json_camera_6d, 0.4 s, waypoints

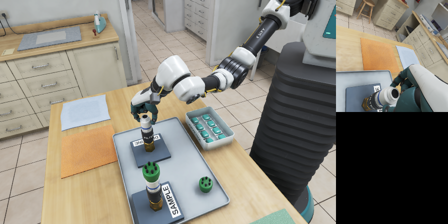R -77 29 736, 5 77 64, -94 -17 28, 22, tips 13 21 124, 15 72 125, 7 45 63, -11 43 56, -22 42 51. Base. Camera 656, -5 -77 -64
{"arm": {"position": [-0.077, 0.029, 0.736], "rotation": [-0.328, 0.614, -0.717, -0.943, -0.172, 0.284], "gripper": 0.022, "thumb": [0.013, 0.021, 0.124], "index": [0.015, 0.072, 0.125], "middle": [0.007, 0.045, 0.063], "ring": [-0.011, 0.043, 0.056], "little": [-0.022, 0.042, 0.051]}, "base": [0.000, 0.000, 0.000]}

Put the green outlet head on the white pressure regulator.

{"arm": {"position": [-0.076, 0.007, 0.715], "rotation": [0.001, 0.671, -0.741, -0.999, 0.037, 0.032], "gripper": 0.041, "thumb": [0.014, 0.008, 0.124], "index": [0.015, 0.085, 0.125], "middle": [0.007, 0.043, 0.072], "ring": [-0.011, 0.040, 0.062], "little": [-0.021, 0.039, 0.056]}, "base": [0.000, 0.000, 0.000]}
